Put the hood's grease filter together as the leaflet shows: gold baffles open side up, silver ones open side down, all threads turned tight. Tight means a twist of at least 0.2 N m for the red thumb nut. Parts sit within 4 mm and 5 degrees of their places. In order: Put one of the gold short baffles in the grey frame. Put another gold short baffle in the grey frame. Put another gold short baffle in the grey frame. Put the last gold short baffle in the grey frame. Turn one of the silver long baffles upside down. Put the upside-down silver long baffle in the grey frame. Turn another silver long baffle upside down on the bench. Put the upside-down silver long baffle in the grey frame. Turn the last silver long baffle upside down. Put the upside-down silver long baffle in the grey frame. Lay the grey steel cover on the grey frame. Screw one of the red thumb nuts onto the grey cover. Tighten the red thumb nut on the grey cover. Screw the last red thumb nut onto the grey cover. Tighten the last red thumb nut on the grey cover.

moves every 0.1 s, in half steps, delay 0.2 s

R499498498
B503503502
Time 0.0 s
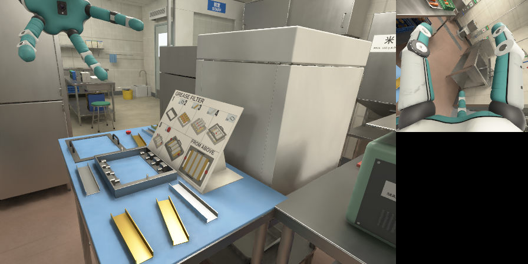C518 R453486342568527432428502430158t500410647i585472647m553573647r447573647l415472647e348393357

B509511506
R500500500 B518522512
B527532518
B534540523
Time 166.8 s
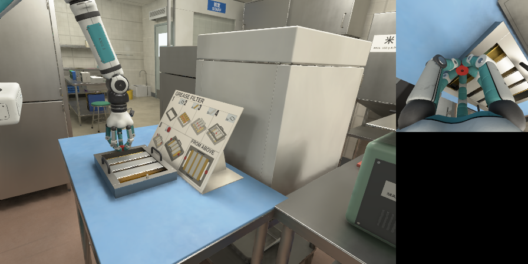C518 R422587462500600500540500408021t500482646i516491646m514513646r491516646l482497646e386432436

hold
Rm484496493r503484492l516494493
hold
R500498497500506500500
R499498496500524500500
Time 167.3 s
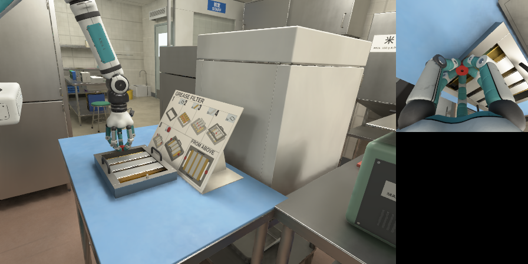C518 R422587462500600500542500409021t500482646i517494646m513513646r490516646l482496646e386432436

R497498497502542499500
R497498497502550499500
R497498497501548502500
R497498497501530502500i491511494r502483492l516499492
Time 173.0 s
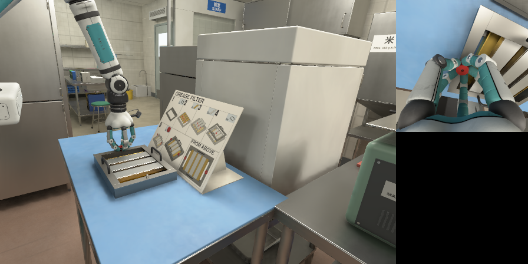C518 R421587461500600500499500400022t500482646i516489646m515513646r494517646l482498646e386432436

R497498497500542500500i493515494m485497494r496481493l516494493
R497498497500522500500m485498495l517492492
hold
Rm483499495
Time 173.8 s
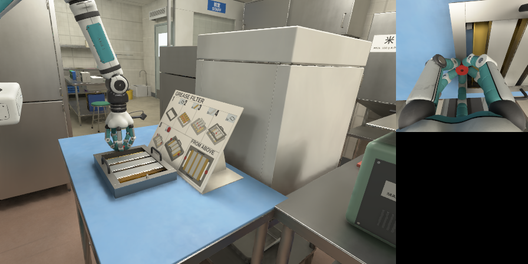C518 R421587461500600500463500407021t500481646i517491646m510516646r490515646l482497646e386432436

R500494497t500500499i500501499m503498499r499501500l499499500
Rt500499499i500501499m503498499l499499500
R500494497i501501499m503498499r499501500l499499500
Rt500495500i505500500m505502500r497504500l495498500
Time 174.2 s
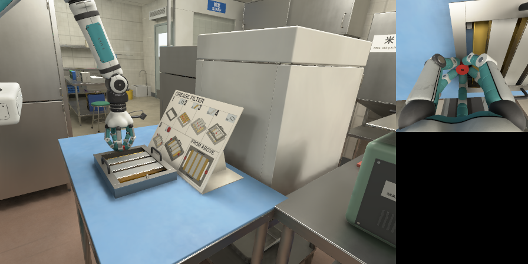C518 R421587461500600500462500407024t500480647i518490647m513516646r490517646l480498646e386432436

Rt500493500i508500500m503507500r495505500l493496500
Ri507500500m501508501l494495500
Ri504501500m499506501l497496500
hold
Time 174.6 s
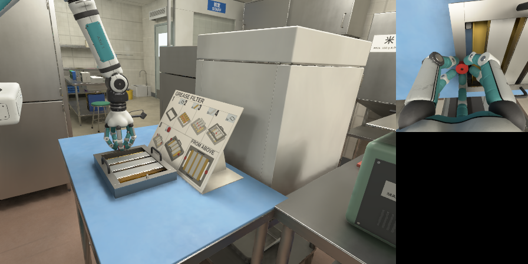C518 R421586461500600500462500408035t500474646i524490646m518518646r486520646l475495646e385431435

R499490498r499501500
R499476498l500499500
R500466503500496500500
R500464513500484500500
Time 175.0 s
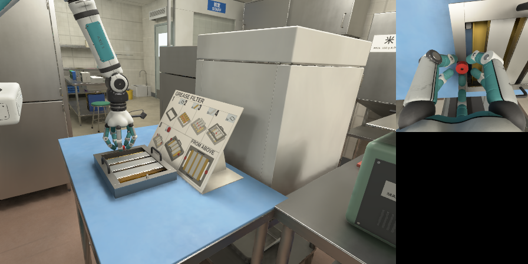C518 R421585461500600500462500408039t500472646i526491646m517522646r484522646l474492646e385431435

R500470540500456503500
R496482576498420504500
R499492601498396504500
R504496607500390506500
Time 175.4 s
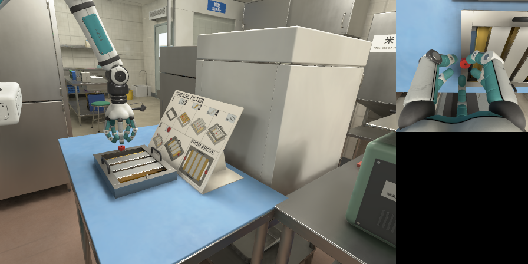C518 R421579465500600500477500403040t500472646i526491646m517522646r484523646l474491646e381428434

R514498603500394506500
R524500600501396504500
R536502595504400505500
R548506591504402505500
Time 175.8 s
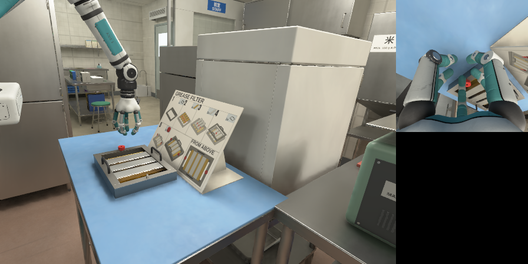C518 R422578488497600497552499415040t500472646i526491646m517522646r484523646l474491646e381434445

R558508584505406503500
R567510577505410503500
R577510566506412500500
R585512557506412500500
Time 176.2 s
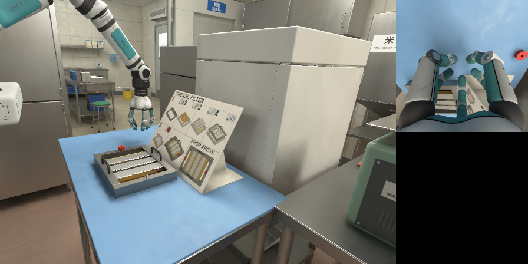C518 R432579508496600496596502471040t500472646i526491646m517522646r484523646l474491646e386446455

R591514552507414499500
R597516544506416498500
R585520533506428495500
R562526521505448496500
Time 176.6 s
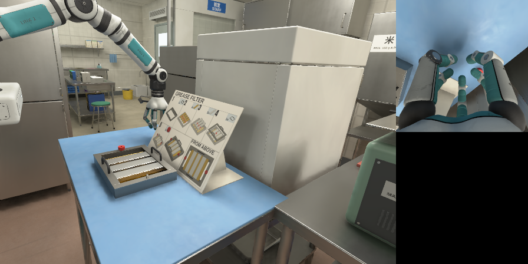C518 R450582522497600497594504535040t500472646i526491646m517522646r484523646l474491646e394462461

R536524512505470496500
R515512503503486497500
hold
hold
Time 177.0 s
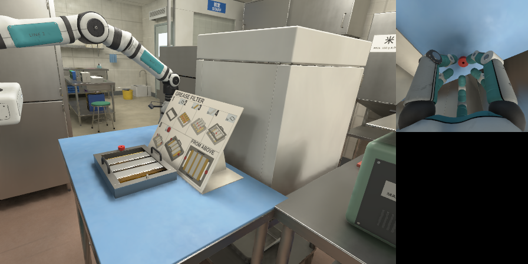C518 R464588528499600500572501569040t500472646i526491646m517522646r484523646l474491646e400478463

hold
R497514500
R496530501
R497536500
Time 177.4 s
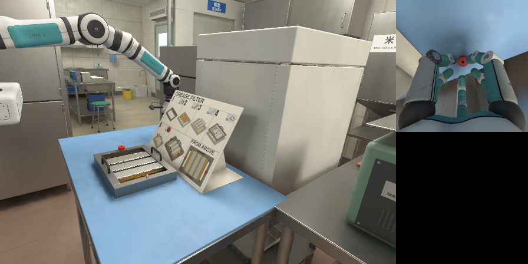C518 R464588528500600500571500571040t500472646i526491646m517522646r484523646l474491646e400478463

R500528497
R499516496
hold
hold
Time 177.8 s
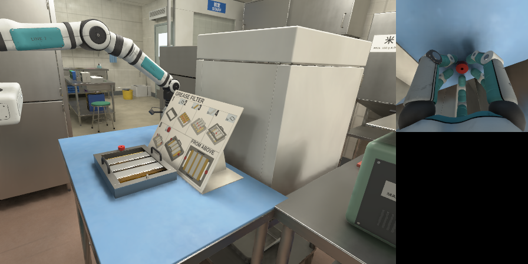C518 R464596528500600500571500570040t500472646i526491646m517522646r484523646l474491646e401483464

hold
Rt500501500m499499500r500499500l501500500
Rt500505500i496501500m497496500r502496500l504502500
R500496497t500508500i493502500m495494500r504494500l508503500
Rt500510500i490503500m493492500r506492500l510503500
Rt500501499i499501499m498498499r502498499l502501499
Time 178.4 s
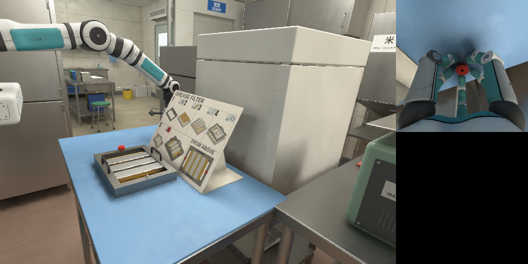C518 R464596528500600500571500570035t500475646i525492646m515520647r485521646l476492646e401483464

Rt500504498i494502497m495494496r505494497l507502496
Rt500508496i490504494m492489493r507491494l511504493
Rt500510495i487505493m491488492r508489493l514504493
Rt500506497i492503496m494492495r505494496l508503496
